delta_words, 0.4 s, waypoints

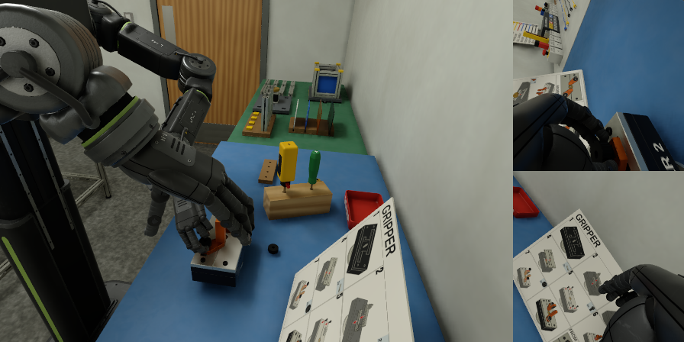R -58 222 249, 0 100 0, 100 0 10, 81, tips 13 -10 103, 18 89 104, 3 90 105, -11 90 102, -24 88 86. L -103 461 471, 44 89 4, -6 -2 100, 20, tips 13 -26 104, 20 -58 105, 6 -60 105, -8 -34 52, -18 -33 47. Base. Camera 570, 1 51 86, 100 -3 0

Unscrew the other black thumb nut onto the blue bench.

R left 1 down 1 near 2t500500500i500500500m500500500r500500500l500500500 L left 1 up 2 near 3 ccw 44 tipright 1 close 15t501490497i500505499m499506499r500500497l500499497 B500500500
